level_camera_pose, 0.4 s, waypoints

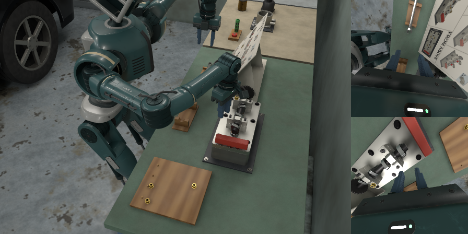R 176 808 944, 1 100 1, -67 1 -74, 28. L 132 741 1343, -1 100 0, 95 1 -31, 47. Base. Camera 1823, 0 66 75, 100 0 0
R544702486501600501433501426028 L533685586499600500595501469047 B500500500

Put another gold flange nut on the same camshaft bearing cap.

R530708460501600500506500400028
